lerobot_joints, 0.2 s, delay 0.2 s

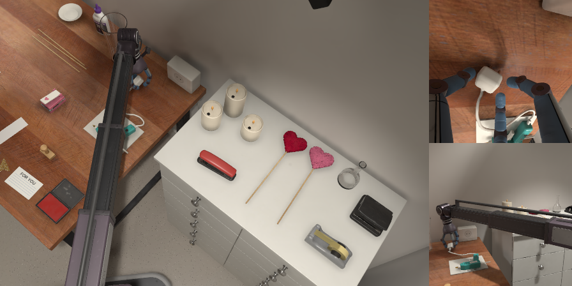R joints 9 272 272 -6 -100 148, 975 -173 41, -19 -7 -98, -90 -38 20, 47, tips 0 -54 147, 18 10 147, -18 10 147. Torso joints 582. Camera -27 -281 1509, 43 -11 -90, -11 -99 6
{"j1.pos": 9.1, "j2.pos": 271.7, "j3.pos": 271.7, "j4.pos": -5.8, "j5.pos": -100.0, "j6.pos": 147.6, "grip.pos": 33, "thumb_x.pos": 0.0, "thumb_y.pos": -53.7, "thumb_z.pos": 146.9, "index_x.pos": 17.5, "index_y.pos": 10.1, "index_z.pos": 146.9, "middle_x.pos": -17.5, "middle_y.pos": 10.1, "middle_z.pos": 146.9, "t1.pos": 582.1}

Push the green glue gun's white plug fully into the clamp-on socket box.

{"j1.pos": 9.0, "j2.pos": 272.3, "j3.pos": 272.3, "j4.pos": -5.8, "j5.pos": -100.0, "j6.pos": 147.7, "grip.pos": 20, "thumb_x.pos": 0.0, "thumb_y.pos": -44.8, "thumb_z.pos": 146.9, "index_x.pos": 9.3, "index_y.pos": 5.3, "index_z.pos": 147.0, "middle_x.pos": -9.3, "middle_y.pos": 5.2, "middle_z.pos": 147.0, "t1.pos": 581.8}
